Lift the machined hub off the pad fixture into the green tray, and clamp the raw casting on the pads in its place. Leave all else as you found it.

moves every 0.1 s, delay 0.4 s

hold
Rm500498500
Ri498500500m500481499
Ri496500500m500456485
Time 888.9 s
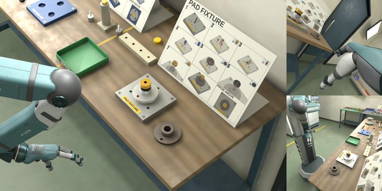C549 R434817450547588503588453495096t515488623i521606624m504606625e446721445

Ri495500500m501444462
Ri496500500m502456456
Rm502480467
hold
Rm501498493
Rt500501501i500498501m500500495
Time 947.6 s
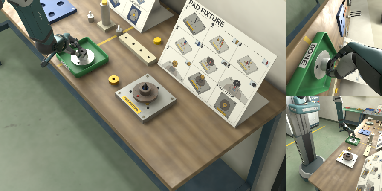C549 R434819584563576517474500597019t515522624i516568625m507544569e400693523

R522471482500506500500
R533481473500508500500i501485496m500501498
R540490468500510500500
R542495466500510500500
R543498465500510500500
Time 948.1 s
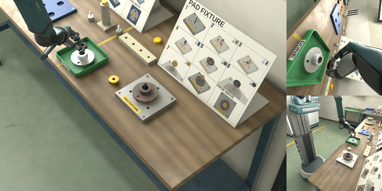C549 R436809582563576516475500597019t515522624i516568625m507544565e400683521

R543497465500510500500
R543497465500510500500
R543497465500510500500
R543497465500510500500
R543497465500510500500
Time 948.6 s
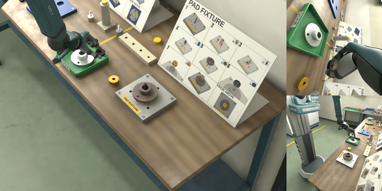C549 R457803565564576505493500600020t515522624i515568625m507545563e411677513

R543496464500510500500
R543497465500510500500
R542498465500510500500
R539501468500509500500
R529507475500506500500
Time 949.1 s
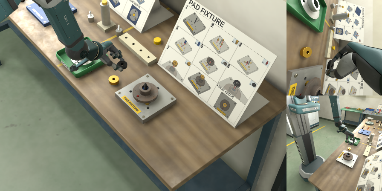C549 R479802547564576493512500599020t515522624i515568625m507545563e422676503

R519512483500504499500
R509510491
hold
R501500499500500500500
hold
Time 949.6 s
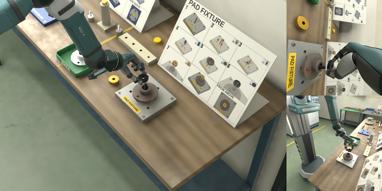C549 R497803532562577483526500597020t515522624i515568625m507545563e431679493

hold
hold
R500502501
R499504501
R499505501
R500505501
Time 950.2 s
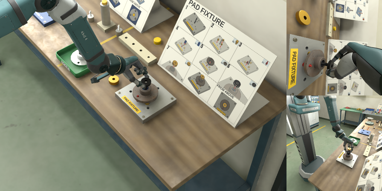C549 R499805531562576483527500596020t515522624i515568625m507545563e432681492

R500506500
R500506500
R500507500
R500506501
R500506500
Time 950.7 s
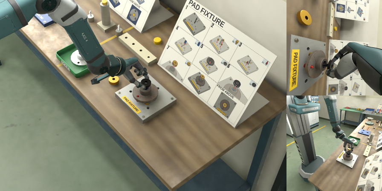C549 R499807531562576483527500596020t515521624i515568625m507545563e432683493

R500506500
R501506500
R500504500
hold
hold
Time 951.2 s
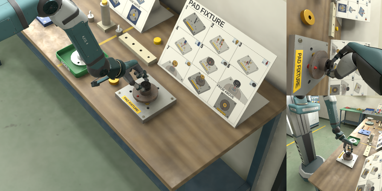C549 R498811531562576483527500596020t516521624i515567625m507545563e433686493

hold
Rt500510498i501491498
R501500500t500502500i500498500
Rt500498500i500502500
Rt500496500i500504500
R500499501t500493500i500509500m500500502
R500498500t500485500i500517500m500499505
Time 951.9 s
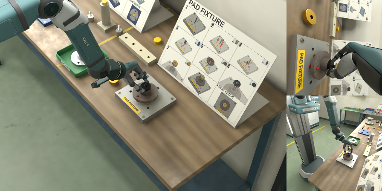C549 R498812531562576483527500596020t515521624i515568625m507545563e433688493

R500492500t500490500i500513500m500500506
R499484501t500495500m500500506
R493475504500498500500m499500506
R484471508500497500500
R471479516500494500500m500499503
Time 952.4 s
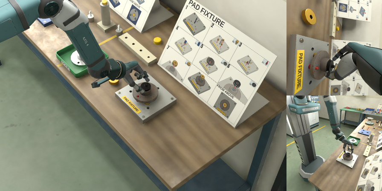C549 R498811531562576483527500596032t515513625i515577625m507544565e433687493

R459490524500492500500
R452499528499490500500m500500501
R451502529500490501500
R452506529500490500500
R455512527500490500500
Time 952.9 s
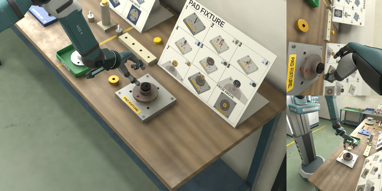C549 R492800535563576486523500597041t515508624i515585625m506544573e429676495

R466523519500493500500
R480528512500496501500
R491521505
hold
hold
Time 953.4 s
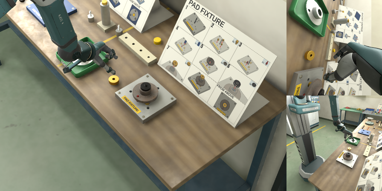C549 R468802549565576497505500600041t515508625i515585625m506544574e419675505

hold
hold
hold
R501500500
R501500501
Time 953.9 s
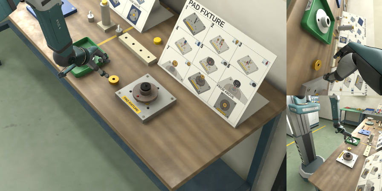C549 R463810552564577499502500600041t515508625i515585625m506544574e418682509

hold
hold
hold
R503512499t500504500i500494500
R506524499
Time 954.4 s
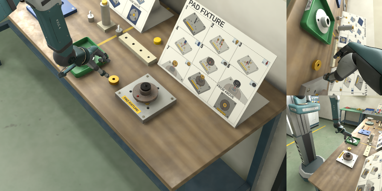C549 R463810552564577499502500600041t515508625i515585625m506544574e418682509

R508531500500501500500t500504500
R507529500t500504500i500495500
R505523499i500495500
R503516500t500503500i500495500
R502512500500500500500t500504500i500495500
R502510500t500504500i500495500
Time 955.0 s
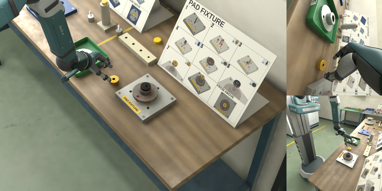C549 R465818552564576498502500600035t515511625i515580625m506544574e420690509

Rt500504500i500495500
Rt500505500i500495500
Rt500505500i500501500
Rt500505500i500501500
Rt500503499i500495499
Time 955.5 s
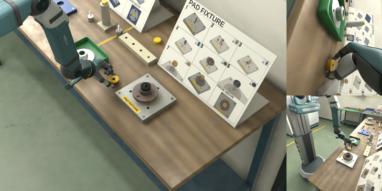C549 R467827552565576497503501600027t515516625i515573625m506544574e421699509

Rt501508498i501488498m500500498
Rt501514497i502483496m500500497
Rt501515497i502484496m500500497
Rt501516497i502484496m500500497
R500498500m500500497
R500487500m500500497
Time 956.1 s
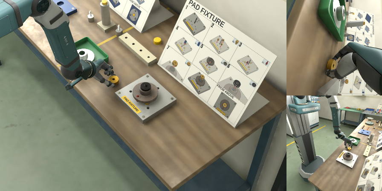C549 R467827552565576497503501600021t515521624i515570625m506544573e421699509

R500472500m500500497
R502457499501501500500
R505450497m500500497
R517453488500504500500
R530464479500507500500m500500497
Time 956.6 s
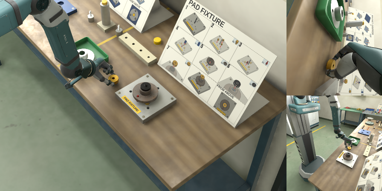C549 R467824552565576497503501600020t515521624i515569625m506544568e421697509

R542478471500509500500
R547489468500510500500
R548494467500510500500m500501499
R545497468500510500500
R535503474500507500500
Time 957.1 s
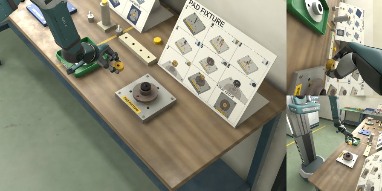C549 R475803547564576494510500599020t515521624i515569625m506544564e421677504

R524509482500505500500
R513508490
R505503496
hold
hold
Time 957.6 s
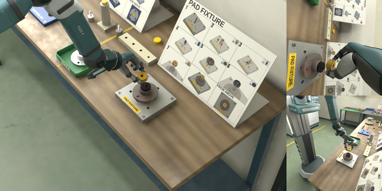C549 R496802532562576483526500597021t515521624i515569625m506545563e430678493

R500500499500500500500
hold
hold
hold
R500502501
R501505502
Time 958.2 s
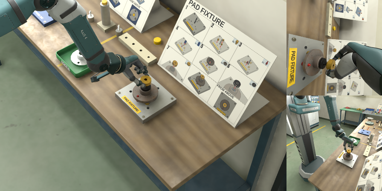C549 R499804530562576482527500596021t515521624i515569625m506545563e432680492

R500507502
R500507501
hold
R501501500
hold
hold
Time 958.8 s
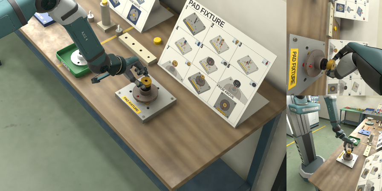C549 R499806531562577482527500596021t515521624i516569625m506545563e432682492

Rt500512498i501489498
R501500500t500504499i500496499
Rt500499500i500501500
Rt500497500i500503500
Rt500495500i500505500
R499500497
R495500485500502500500t500498500i500504500m500500501
R493500474500503500500m500499505
R504501479500503500500t500501500i500499500m500499506
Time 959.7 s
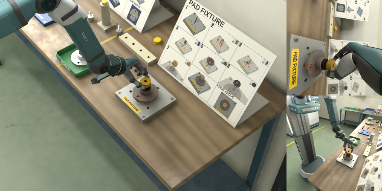C549 R499807531562576482527500596024t516518624i515570625m506545563e432683492

R517501490500503500500i501488500m500499505
R521501503500501501500i501482500
R517500515500499500500i501483499
R509500525500497500500
R501500528500496500500i500501500m500500502
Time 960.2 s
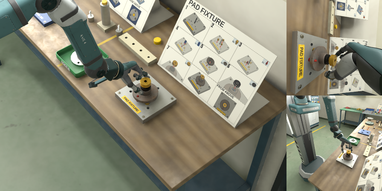C549 R498806525562576481530500595037t515515624i515590625m506544567e434681490

R491500523500496500500i500505501m500500504
R482500517500496500500t500501500
R475499511500496500500t504508500
R472498506500497500500t507517500i499501500
R476498495t508523500
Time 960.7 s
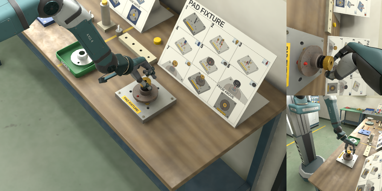C549 R505807533562576482528500596027t515515624i516571625m506543570e434686492

R484500482500501500500t505522499
R493501472500503500500t501507500i500501500
R500500471500504500500t498497500m500500501
R509500476500505500500t497494501
R518500482500505500500t498495500
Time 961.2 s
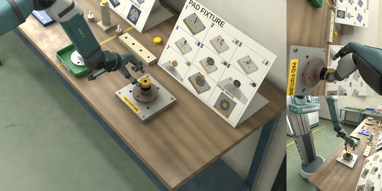C549 R493807537563576485523500597030t516515624i515576626m506543573e430682496

R528501487500505500500t499497500
R533501492i499488500
R529502500i498482499
R519500513500500500500i500483499
R508499524500497500500i500490499
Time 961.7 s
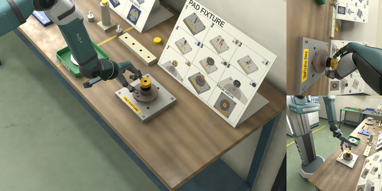C549 R493807526562576482528500596032t515518624i517587626m506543574e432680491

R501499529500496500500i500501500
R492500524500496500500i500505501
R482500518500495500500
R474500512500496499500t505508500
R471499505500497500500t509516501
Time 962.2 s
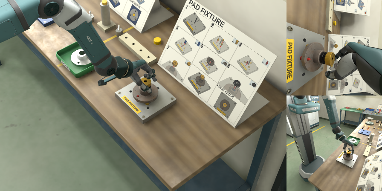C549 R505807530561576481530500595026t515517624i515572625m506543574e434685491

R476498495t510523500
R485500483500501500500t506521499
R493501472501503500500t501506500
R500500470501505500500t498497501
R509500476500505500500t497494501
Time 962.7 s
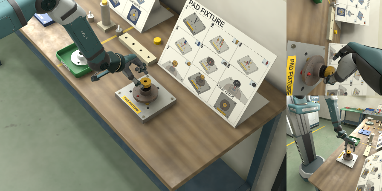C549 R496807537563576485523500597040t513504624i515576626m506543574e431684495

R518501482499505500500
R528501487500504500500
R533501491500504500500i498489500
R529501500500502500500i498482499
R519500513500499500500i500483499
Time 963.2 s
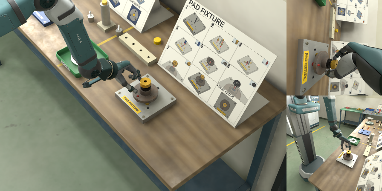C549 R492807527562576483527500596028t516519625i516581626m506543574e432681492

R508500525500497500500i500490499
R501500529500496500500i500501500
R492500523500496500500i500505501
R482500518500496500500
R474499513500496500500t504508499
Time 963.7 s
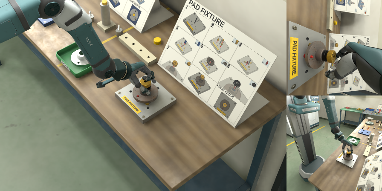C549 R505807527562576480531500595027t515517625i515574625m506543574e435685490

R472498506500497500500t507517500i500501500
R477498494t507523500
R485500482500501500500t504521499
R493501472500503500500t501506500
R500500471500504500500t499498500
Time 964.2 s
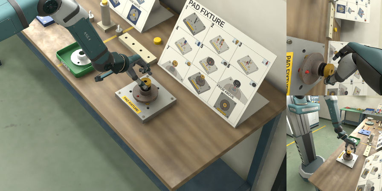C549 R499808536562577484524500597045t510500624i515576626m506543574e431685495

R509500476500505500500t498494501
R518500481500505500500
R527500487500505500500
R532501492i498488500
R529502501i498482500
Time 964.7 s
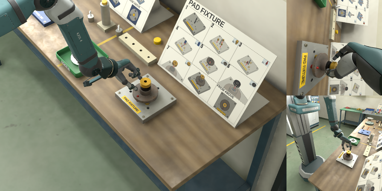C549 R492807528562576483526500597023t517522624i515577626m506543574e432681493

R519500511500500500500i500482499
R509499513i501490499
R503499508i500501500
Ri500505501
R500500500
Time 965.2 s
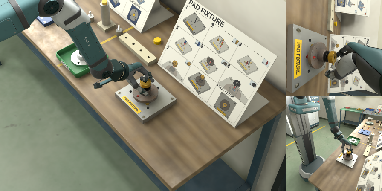C549 R503808525561576480531500595029t515517625i515579626m506543574e435684490

R499500501500500500500i500503500
hold
hold
R500500500
hold
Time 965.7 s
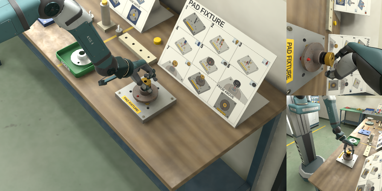C549 R505807528561576480531500595027t515517625i515575626m506543574e434685490

hold
R500499512500498500500
R499499522500496500500
R492499523500496500500
R482500518500496500500
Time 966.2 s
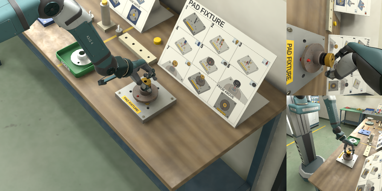C549 R505807529561577481530500595028t515517625i515577625m506543574e434685491

R475500512500496500500t506510500
R471500504500497500500t512517500
R474501493t517524501
R482504482501502500500t518520499
R492504474501504500500t515515499
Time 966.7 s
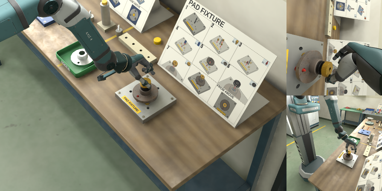C549 R503807536562576484525500597042t505503624i515577625m506543574e432686494

R500501471501505500500t500499500
R509500476500505500500t495493501
R518500482499505500500
R527500488500504500500t496495501
R532501492500504500500i498490500
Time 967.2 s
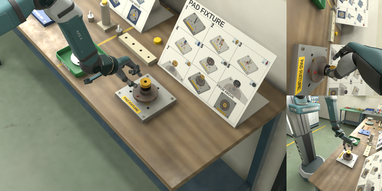C549 R492807532563576484524500597020t521525623i515577625m506543574e431681494

R528501501500502500500i498484500
R519500513500499500500i500485499
R508499525500497500500i500493499
R501500529500496500500i500501500
R492500524500496500500i500504501
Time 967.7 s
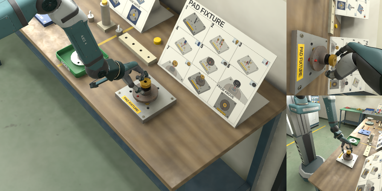C549 R500807525562576480531500595033t515517624i515586625m506543574e434683490

R482500518500496500500
R474499512500496500500t506509500i500502500
R470500505500497500500t512516501
R474502494t517522501
R482504481501502500500t518519500
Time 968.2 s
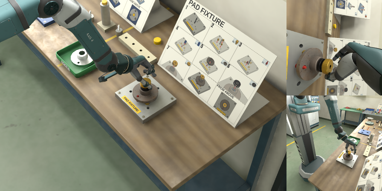C549 R504808535562576482527500596035t510509624i515575625m506543574e433686493

R492504473501504501500t517515499
R500501472501505500500t502500500
R509500476500505500500t496494501
R517500481500505500500t494492501
R527500488500504500500
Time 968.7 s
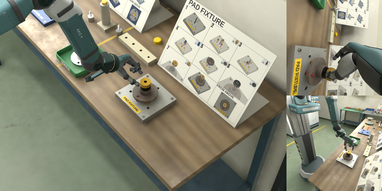C549 R492807534563576485523500597025t516520624i515577625m506543574e430682495

R533501493500504500500t498498500i498490500
R529501501500502500500i498484500
R519500513500499500500i500485500
R509499525500497500500i500494500
R501499529500496500500i500501500
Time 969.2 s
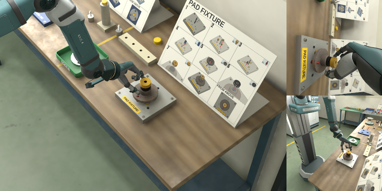C549 R496807526562576481529500596034t516518624i517589625m506543574e433682491

R491500523500496500500i500504500
R482500518500495500500
R474500512500496500500t506510500
R471500506500497500500t511517501
R476499495t513525500
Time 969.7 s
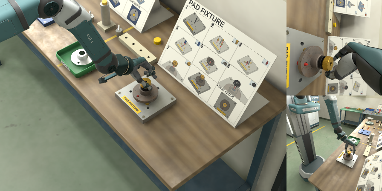C549 R505808533562576482528500596029t514514624i515573625m506543574e434686492

R485499483500501500500t507523499
R493501472501503500500t501507499
R500500469501505500500t497497500
R510500475500505500500t496493501
R518500482499505500500
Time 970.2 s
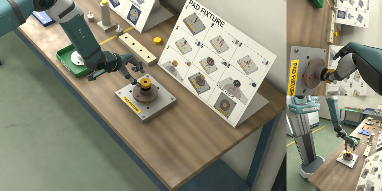C549 R493807537563576485522500598030t516515625i515577625m506543574e430683496

R527501488500504500500
R532501492500504500500i499489500
R529501501500502500500i499483500
R519500513500499500500i500484499
R508500525500497500500i500494499
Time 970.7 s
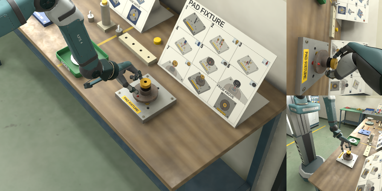C549 R494807526562576482528500596032t515518624i517586625m506543574e433681492

R501500529500496500500i500502500
R491500524500496500500
R482499518500496500500i500504501
R474499512500496500500t506510500
R471500506500497500500t511517500i500501500
